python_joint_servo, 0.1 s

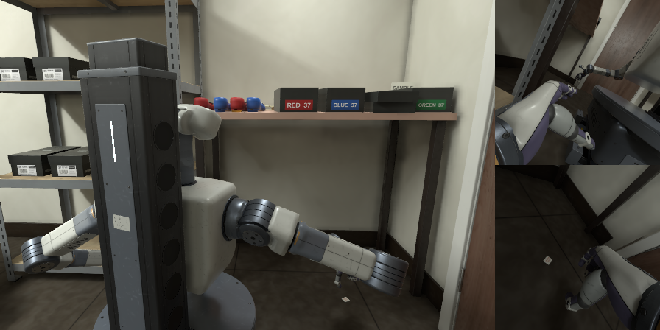R joints 28 69 -51 105 27 -69 87, 499 -450 147, 0 0 -100, 74 -68 0, 40, tips 15 7 120, 15 82 116, 6 43 74, -10 41 66, -21 39 60. L joints -44 48 11 100 143 -85 -53, 195 277 210, -45 -86 -24, -79 51 -34, 96, tips 15 12 123, 21 -106 124, 4 -106 125, -13 -107 122, -28 -104 102. Torso joints 47. Base. Camera -588 -461 854, 90 37 -21, 38 -93 0
right.servo_j([0.482, 1.211, -0.897, 1.840, 0.474, -1.201, 1.522])
right.gripper.move(0.040)
right.move_thumb(0.015, 0.007, 0.120)
right.move_index(0.015, 0.082, 0.116)
right.move_middle(0.006, 0.043, 0.074)
right.move_ring(-0.010, 0.041, 0.066)
right.move_little(-0.021, 0.039, 0.060)
left.servo_j([-0.761, 0.846, 0.199, 1.742, 2.502, -1.475, -0.927])
left.gripper.move(0.096)
left.move_thumb(0.015, 0.012, 0.123)
left.move_index(0.021, -0.106, 0.124)
left.move_middle(0.004, -0.106, 0.125)
left.move_ring(-0.013, -0.107, 0.122)
left.move_little(-0.028, -0.104, 0.102)
torso.move(0.047)
base.move(0.000, 0.000, 0.000)

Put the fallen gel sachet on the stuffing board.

right.servo_j([0.499, 1.142, -0.904, 1.753, 0.451, -1.188, 1.499])
right.gripper.move(0.027)
right.move_thumb(0.016, 0.017, 0.106)
right.move_index(0.016, 0.072, 0.107)
right.move_ring(-0.010, 0.040, 0.065)
